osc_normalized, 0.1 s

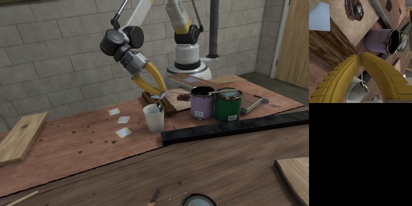R 587 -216 93, 25 62 -74, 14 73 66, 0. Camera 1203 -249 380, -88 -1 -47, 6 99 -12

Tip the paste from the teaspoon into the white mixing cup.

[0.001, -0.003, 0.001, 0.037, -0.003, -0.002, 1.00]
